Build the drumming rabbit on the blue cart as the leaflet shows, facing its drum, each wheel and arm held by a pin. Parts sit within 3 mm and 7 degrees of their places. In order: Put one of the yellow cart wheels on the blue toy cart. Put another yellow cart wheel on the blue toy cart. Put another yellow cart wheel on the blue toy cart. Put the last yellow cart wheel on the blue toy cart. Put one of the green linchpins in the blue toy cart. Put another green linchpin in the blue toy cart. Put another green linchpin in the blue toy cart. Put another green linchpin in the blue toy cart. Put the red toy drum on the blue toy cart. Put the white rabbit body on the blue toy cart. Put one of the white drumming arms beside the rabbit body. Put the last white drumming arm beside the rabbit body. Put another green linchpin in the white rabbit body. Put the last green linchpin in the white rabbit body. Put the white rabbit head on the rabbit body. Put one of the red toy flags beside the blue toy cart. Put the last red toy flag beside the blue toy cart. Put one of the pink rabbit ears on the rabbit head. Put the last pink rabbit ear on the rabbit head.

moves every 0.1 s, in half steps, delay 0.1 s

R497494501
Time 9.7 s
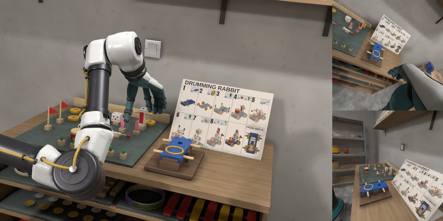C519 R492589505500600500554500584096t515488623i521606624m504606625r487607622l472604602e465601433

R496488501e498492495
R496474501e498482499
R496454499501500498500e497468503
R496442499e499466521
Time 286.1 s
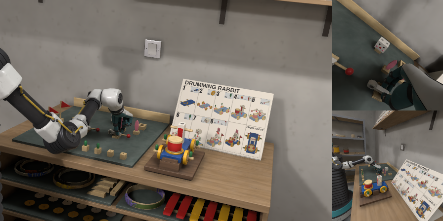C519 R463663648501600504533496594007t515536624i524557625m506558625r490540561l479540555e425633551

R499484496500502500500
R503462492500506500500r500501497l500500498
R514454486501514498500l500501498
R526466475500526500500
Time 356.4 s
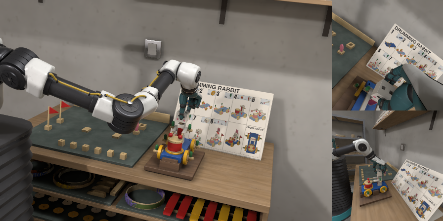C519 R531623610494600505530497595032t517522624i525569626m506569625r489543556l478542551e479597524

R498490499
R496484499t501523494m500491497
R496484499
hold
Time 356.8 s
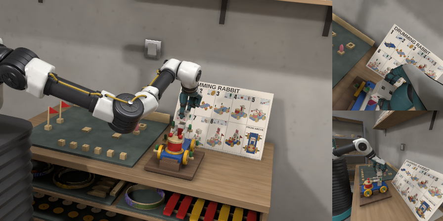C519 R531622610493600505530498595032t516522624i525569626m506569625r489543556l478542551e479596524

R496494499
hold
hold
R496494501497500497500
R495494502494500494500
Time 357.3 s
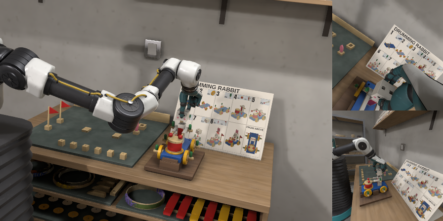C519 R531621610494600504530498595032t516522624i525569626m506569625r489543556l478542551e479597525

R494494504492498493500
R494494504489498494500
R493494502489498494500
R493494502490500492500
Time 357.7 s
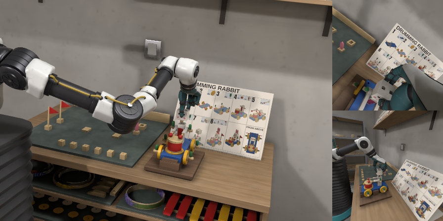C519 R530621611498600498529503596032t516522624i525569626m506569625r489543556l478542551e478600530

R493494502492500493500
R494494504492500493500
R494494504491498495500
R495494502491498495500
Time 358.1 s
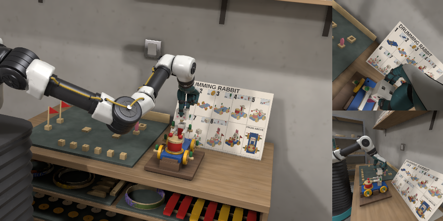C519 R530621611503600492529507595032t516522624i525569626m506569625r489543556l478542551e476602535

R493494502492498493500
R493496502492500493500
R496496501493500495500
hold
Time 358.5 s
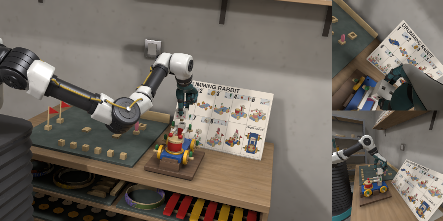C519 R529621612506599487529511595032t516522624i525569626m506569625r489543556l478542551e475604539

hold
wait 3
R496498499500502500500
R496500499500504500500
R496502499500504500500
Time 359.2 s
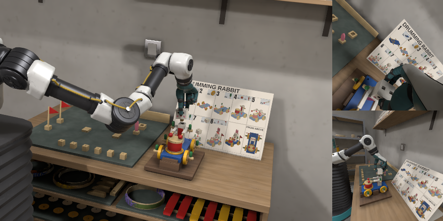C519 R529621612506599486530511595032t516522624i525569626m506569625r489543556l478542551e475604540

R499502497500504500500
R498502499
R496502501
R496500501502500501500
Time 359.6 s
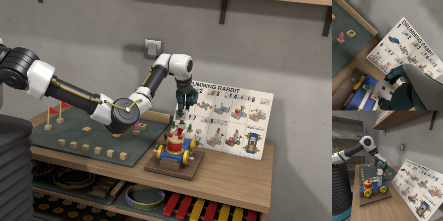C519 R530622612506599486532512594032t516522624i525569626m506569625r489543556l478542551e474605540

R496500499505500504500
R499498496507500505500
R501500492509500505500
R500500494509500505500
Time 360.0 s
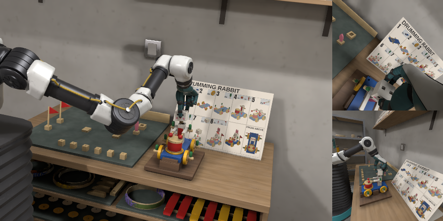C519 R530623612503599489531509594032t516522624i525569626m506569625r489543556l478542551e475604536

R500500494509500505500
hold
hold
hold
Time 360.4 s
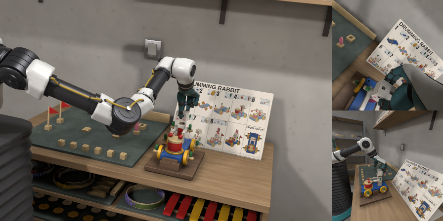C519 R530623611501600494531506595032t516522624i525569626m506569625r489543556l478542551e476602533

R496498499
R496490499
R496484499
R498484499
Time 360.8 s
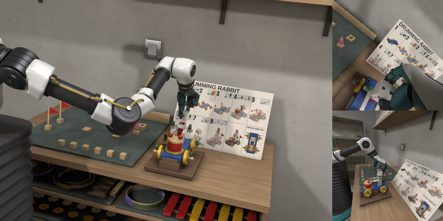C519 R530623611500600494531506595032t516522624i525569626m506569625r489543556l478542551e477602533

R496488499
hold
hold
hold
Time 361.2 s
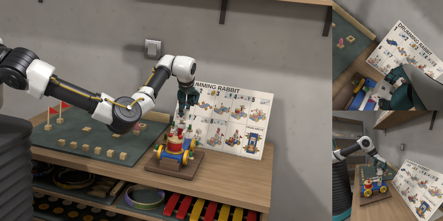C519 R530621611500600494531506595032t516522624i525569626m506569625r489543556l478542551e477602534

R499496497503500503500
R499494496507498505500
R500494494509498505500
R501494492511498506500
R500496494510500508500
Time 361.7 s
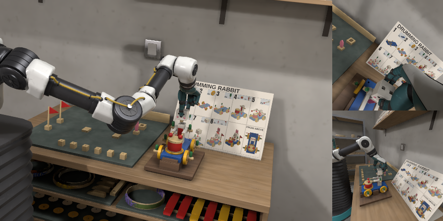C519 R530621611497600498530503595032t516522624i525569626m506569625r489543556l478542551e478599530

R500494494510500508500
R500496494509500505500
R500496494509500505500
R500496494509498505500
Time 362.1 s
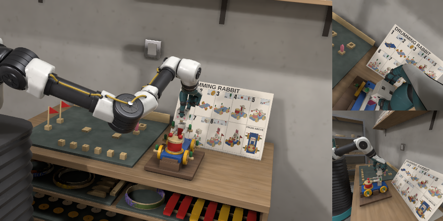C519 R531621610493600504530498595032t516522624i525569626m506569625r489543556l478542551e479596525

R500494494510498508500
R500494494511500506500
R500494494509500505500
R498494495505500504500
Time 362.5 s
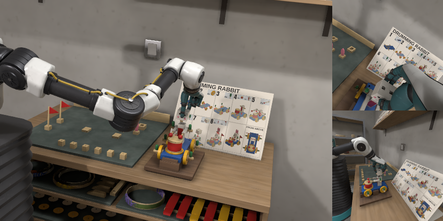C519 R531621609488599510529493595032t516522624i525569626m506569625r489543556l478542551e480593521

hold
hold
hold
R498502499
R498506499m499491498
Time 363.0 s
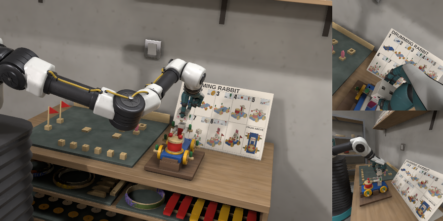C519 R531621609487598512529492595032t516522624i525569626m506569625r489543556l478542551e480593521

R496506499
R497504497501500498500
R497500497499500497500
R496500499497500497500
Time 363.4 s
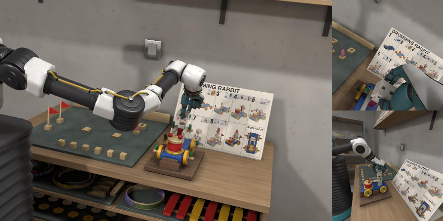C519 R531623609487598512529492595032t515522624i525569626m506570626r489543556l478542551e480593520

R495498502493500495500
R492500504491500495500
R492500504492500493500
R492500504492500493500
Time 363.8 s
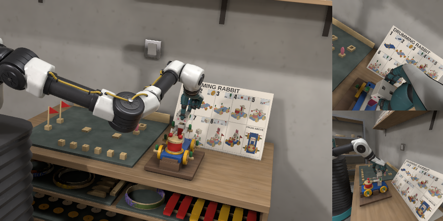C519 R531623609490599508529496596032t515522624i525569626m506570626r489543556l478542551e479596523

hold
hold
hold
R498490499
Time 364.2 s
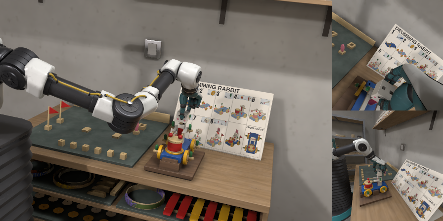C519 R531623610493600505529498596032t515522624i525569626m506570625r489543556l478542551e479597525

R496482499
R496482499
hold
hold
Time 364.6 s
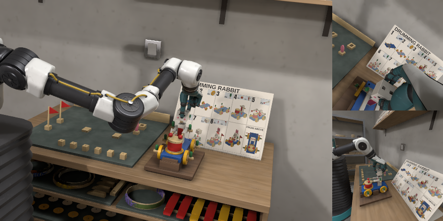C519 R531621610493600505529498596032t515522624i525569626m506570626r489543556l478542551e479596525

hold
R496496501497500497500
R495494502494500494500
R494494504492500493500
R494494504490500492500
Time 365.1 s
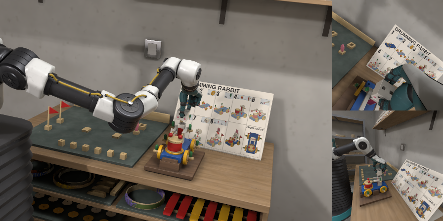C519 R531621610495600502529499596032t515522624i525569626m506570626r489543556l478542551e479598527

R492496504490500492500
R493494502491500490500
R493494502493500491500
R495494502493500491500
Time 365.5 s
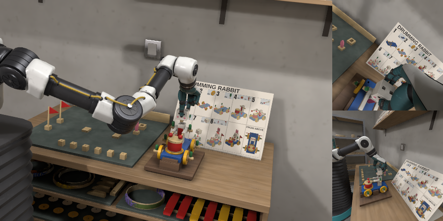C519 R530621611501600496529504596032t515522624i525569626m506570626r489543556l478542551e477601531

R492496504490500492500
R492496504490500492500
R492496504491498490500
R495496502493498491500
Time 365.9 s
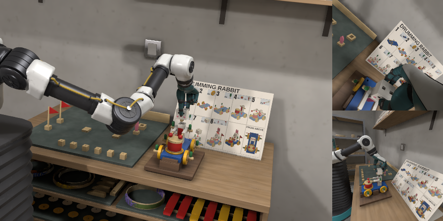C519 R530621611506599490530508595032t515522624i525569626m506570626r489543556l478542551e476603536

hold
hold
hold
R496498499498502499500
R496502499497504501500
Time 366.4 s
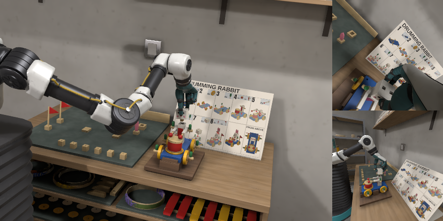C519 R530621612509599487529510595032t515522624i525569626m506570626r489543556l478542551e475604538

R496504499
R498504499
R498502499
R496500501
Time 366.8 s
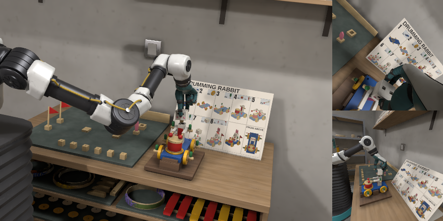C519 R529622612508599486531511595032t515522624i525569626m506570626r489543556l478542551e474605539

R496498499502500501500
R497498497505500504500
R500498494507500505500
R500500494509502505500
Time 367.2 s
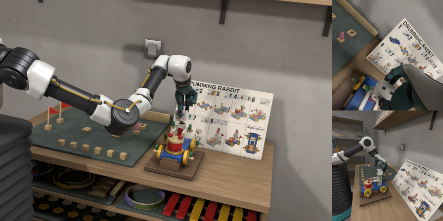C519 R529623612507599488530510595032t515522624i525569626m506570626r489543556l478542551e475604537

R500500494509500505500
R499500496509500505500
hold
hold
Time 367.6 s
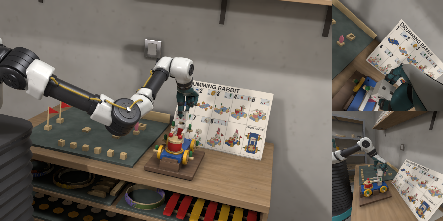C519 R530623611503600493530505595032t515522624i525569626m506570626r489543556l478542551e476603532

hold
R496490499
R497484497
R499484497
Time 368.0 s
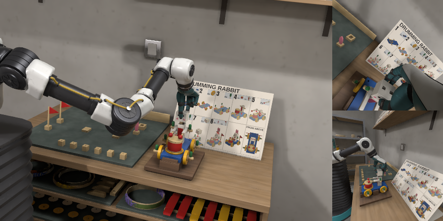C519 R530623611503600494531505595032t515522624i525569626m506570626r489543556l478542551e477602532

R498488499
hold
hold
hold
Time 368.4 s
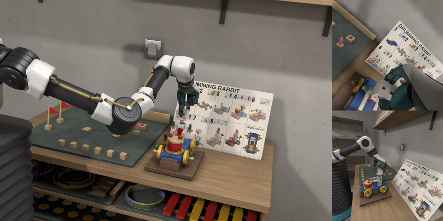C519 R530621611503600494530505595032t515522624i525569626m506570626r489543556l478542551e477602533

R496496499497500497500t501523493i497487497m500490496
R496496501495498496500
R495496502494498494500
R495496502494498494500
R495498502492500493500
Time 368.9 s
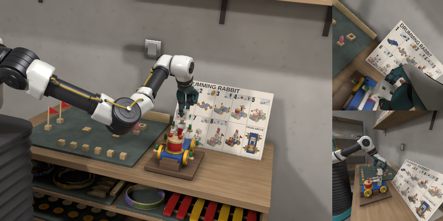C519 R530621611506599491530507595032t515522624i523569626m506570625r489543556l478542551e476603535

R496500501493500495500
R497502501
R498504499
R496504501
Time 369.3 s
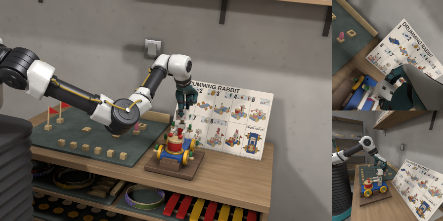C519 R530622612508599487530510595032t515522624i523569626m506570625r489543556l478542551e475605538

R496502501
R496498501502500501500
R499498497506500502500
R500498494507500505500
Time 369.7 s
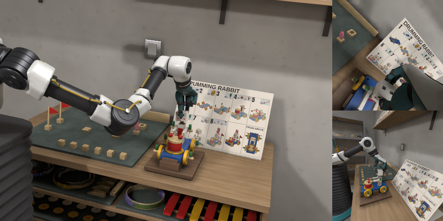C519 R530623612508599488530509595032t515522624i523569626m506570625r489543556l478542551e475605537

R500500494509500505500
R500500494509500505500
R499500496509500505500
hold
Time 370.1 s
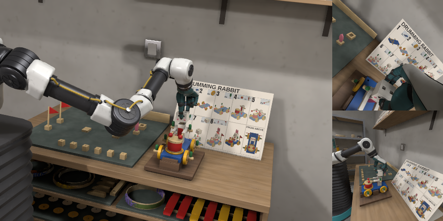C519 R530624611505600493530505595032t515522624i523569626m506570625r489543556l478542551e476603532

R497496497
hold
hold
hold
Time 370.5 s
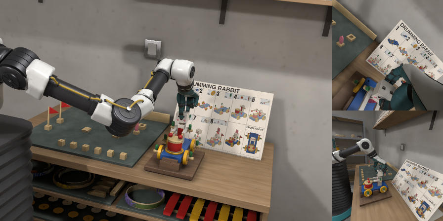C519 R530624611503600495530504595032t515522624i523569626m506570625r489543556l478542551e477602531

R499498497504500501500
R499500496507500505500
R500500494508500507500
R500500494508500507500
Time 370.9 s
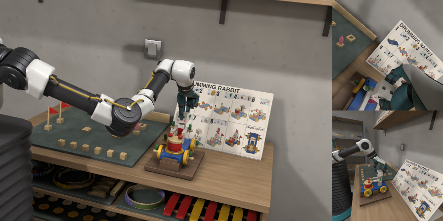C519 R530625611501600498529502596032t515522624i523569626m506570625r489543556l478542551e477601529

R499502496507500505500
R499504496
R497502497502500501500
hold
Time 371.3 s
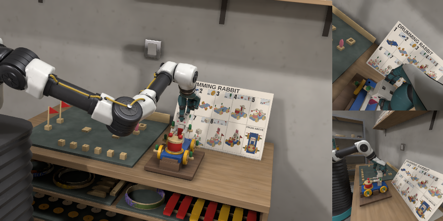C519 R531626611498600501529500596032t515522624i523569626m506570625r489543556l478542551e478600526

hold
hold
Rt501514497i500492498m500494498
Rt500502500i500499500m500499500
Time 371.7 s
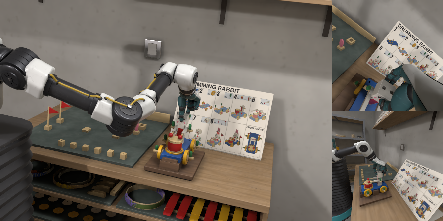C519 R531626610498600501529499596032t515522624i523569626m506570625r489543556l478542551e478600526

Rt500498500i500502500m500502500
Rt500497500i499504500m500504500
Rt500494500i499509500m500507500r500499501l500499501
Ri500507499r500498504l500500503
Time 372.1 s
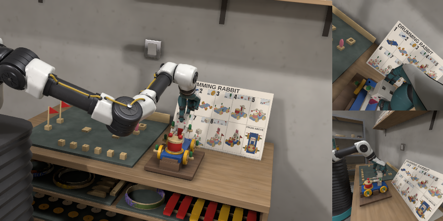C519 R531626610498600501529499596039t514519624i523573626m506573625r489543556l478542551e478600526

Rt501498500i500504499m500503500l501498505
Rr501498504l500499503
Ri501499500r500499505l501498504
Rl501499504
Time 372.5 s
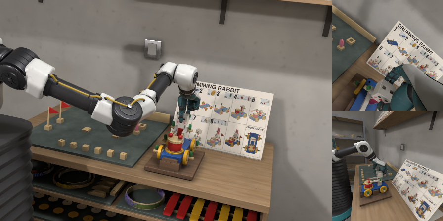C519 R531626610498600501529499596047t515516624i523578625m506577625r490540561l478540555e478600526

Rr500501503l501499503
Rr500500502l500500502
hold
Rr500500501
R498484499
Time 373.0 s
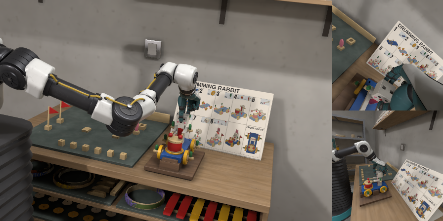C519 R531626610498600501529499596046t515516624i524577625m506577625r490540566l478539560e478600526

R496468499
R496452499
R494446500499500497500
R489448502498500493500
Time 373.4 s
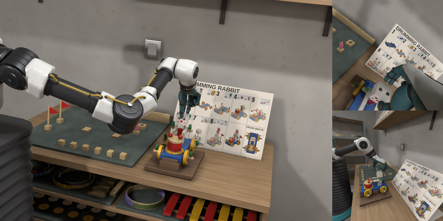C519 R531619611499600501529499596046t515516624i524577625m506577625r490540566l478539560e479598527

R485454505497500490500
R488470504497500490500
R493484502
hold
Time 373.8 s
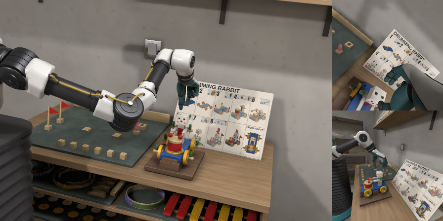C519 R529613611504600499529499596046t515516624i524577625m506577625r490540566l478539560e479598529

hold
hold
R496496499
Rt500498501i499503501m500497499
Rt500491502i497512502m499484490
